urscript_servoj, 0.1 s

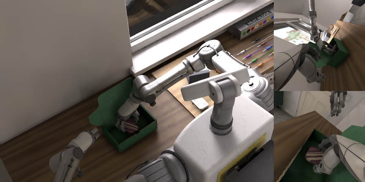R joints 64 36 -87 94 79 -34 -15, 596 6 831, -1 0 -100, 11 99 0, 51, tips 13 16 134, 26 83 135, 7 83 135, -11 47 60. L joints 27 71 -46 118 107 -19 -75, 578 232 942, 52 -32 -79, -3 92 -39, 55, tips 13 -15 134, 25 -87 136, 7 -86 135, -11 -44 71. Torso joints 798. Base. Camera -392 584 2383, 55 -36 -75, -62 -78 -8
servoj([1.1183, 0.6245, -1.5126, 1.6428, 1.3866, -0.5925, -0.2666]) # right
rq_move(129) # right
set_thumb([0.013, 0.016, 0.134]) # right
set_index([0.026, 0.083, 0.135]) # right
set_middle([0.007, 0.083, 0.135]) # right
set_ring([-0.011, 0.047, 0.060]) # right
servoj([0.4665, 1.2458, -0.8038, 2.0636, 1.8702, -0.3282, -1.3018]) # left
rq_move(120) # left
set_thumb([0.013, -0.015, 0.134]) # left
set_index([0.025, -0.087, 0.136]) # left
set_middle([0.007, -0.086, 0.135]) # left
set_ring([-0.011, -0.044, 0.071]) # left
set_torso([0.798])
set_base([0.000, 0.000, 0.0000])

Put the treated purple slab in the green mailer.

servoj([1.0861, 0.6029, -1.5227, 1.5984, 1.3765, -0.5659, -0.2989]) # right
rq_move(165) # right
set_thumb([0.014, 0.034, 0.131]) # right
set_index([0.025, 0.073, 0.134]) # right
set_middle([0.007, 0.074, 0.133]) # right
servoj([0.4651, 1.2462, -0.8014, 2.0638, 1.8731, -0.3293, -1.3041]) # left
set_thumb([0.012, -0.015, 0.134]) # left
set_middle([0.007, -0.087, 0.135]) # left
set_base([0.000, 0.000, 0.0002])
